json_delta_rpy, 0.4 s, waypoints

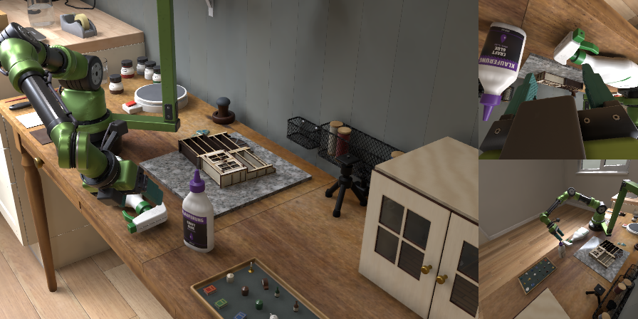R 364 256 104, -59 26 -76, -12 -97 -23, 71. Camera 1289 593 712, -87 -13 -48, -15 99 1

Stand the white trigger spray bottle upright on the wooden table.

{"arm": {"position": {"x": -32.0, "y": -14.5, "z": -2.5}, "rotation": {"roll": -1.9, "pitch": -11.8, "yaw": 13.3}, "grip": 0.47}}
